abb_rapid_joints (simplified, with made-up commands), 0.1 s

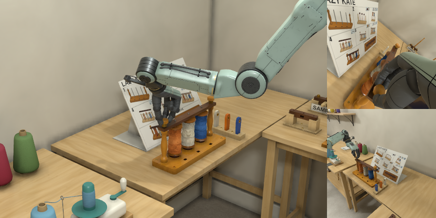R joints -40 27 70 -37 -109 104, 571 251 200, 1 0 -100, 31 -95 1, 20, tips 19 36 149, 31 74 150, 9 76 150, -13 51 67. Torso joints 832. Base. Camera -879 1332 1013, 74 -55 -39, -59 -80 1
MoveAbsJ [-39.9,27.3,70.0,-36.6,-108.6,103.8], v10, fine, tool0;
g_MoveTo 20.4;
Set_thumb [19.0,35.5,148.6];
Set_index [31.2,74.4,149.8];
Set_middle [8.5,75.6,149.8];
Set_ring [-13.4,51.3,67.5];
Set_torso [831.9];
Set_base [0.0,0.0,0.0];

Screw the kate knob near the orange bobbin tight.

MoveAbsJ [-39.7,27.3,69.9,-36.4,-108.6,103.3], v10, fine, tool0;
g_MoveTo 5.5;
Set_thumb [23.0,53.6,143.6];
Set_index [29.1,67.4,147.8];
Set_middle [7.5,66.7,145.8];
Set_ring [-13.4,50.5,68.0];
Set_base [-0.2,0.0,0.0];
